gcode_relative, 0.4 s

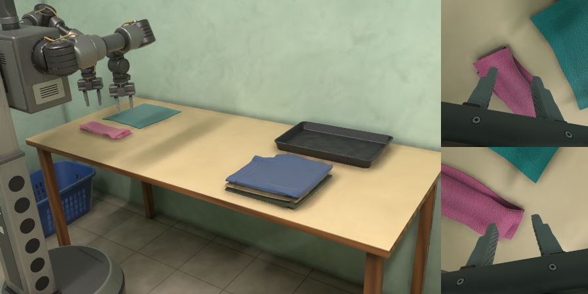R 491 -16 114, 1 0 -100, 69 -72 0, 48. L 479 204 114, 1 0 -100, 69 -72 1, 48. Base. Camera -819 -1708 797, 70 60 -39, 63 -77 -6

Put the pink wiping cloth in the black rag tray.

T1 G91 G1 X-11.5 Y1.3 Z9.9 A0.0 B-0.1 C-14.6 S48.2
T2 G91 G1 X-12.0 Y-2.8 Z10.8 A0.1 B0.1 C-14.6 S48.2
